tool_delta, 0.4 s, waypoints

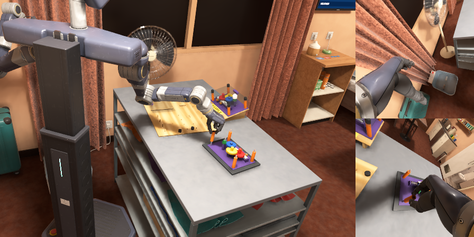R 266 820 1263, 0 100 0, 99 0 11, 3, tips 15 33 124, 16 59 125, 6 45 62, -10 42 56, -22 41 51. L -734 600 1650, 0 100 0, -28 0 -96, 96, tips 15 12 123, 21 -106 124, 4 -106 125, -13 -107 122, -28 -104 102. Base. Camera 924, 5 52 86, 99 -10 0

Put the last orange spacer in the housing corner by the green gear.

R500500529500500500497t500507498i501493498m500500500r500500500l501499501 L500500500500500500500
